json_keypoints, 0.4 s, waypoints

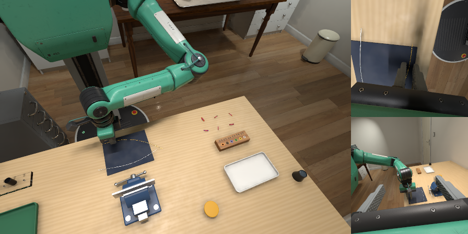R 435 -313 361, 22 97 -12, 97 -22 5, 110. L 466 -13 25, 0 -1 -100, -97 22 0, 14. Camera 864 7 632, -50 32 -80, 49 87 5
{"right": {"points": [408.3, -428.8, 375.8, 372.0, -298.4, 358.1, 498.6, -327.1, 364.7]}, "left": {"points": [465.8, -11.9, 144.6, 449.1, -8.9, 24.6, 482.5, -16.5, 24.6]}}

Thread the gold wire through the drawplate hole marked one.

{"right": {"points": [408.5, -428.0, 376.0, 372.2, -297.7, 358.2, 498.8, -326.4, 364.9]}, "left": {"points": [463.6, -12.2, 132.8, 448.6, -9.0, 12.6, 482.0, -16.7, 13.1]}}
